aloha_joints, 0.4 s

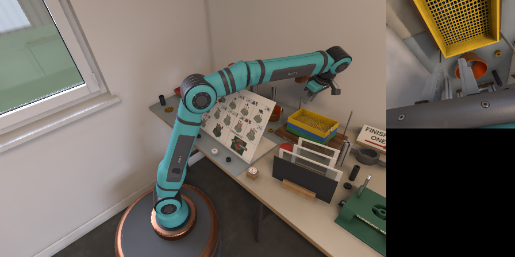R joints 19 19 75 18 91 -107, 814 -186 173, 1 33 -94, -100 4 0, 24. Base. Camera -32 -697 754, 33 73 -60, 85 -51 -15
[0.333, 0.337, 1.311, 0.319, 1.590, -1.875, 0.22, 0.000, 0.000, 0.000]

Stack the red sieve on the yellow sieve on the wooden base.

[0.189, 0.159, 1.466, 0.283, 1.444, -1.346, 0.22, 0.000, 0.000, 0.000]
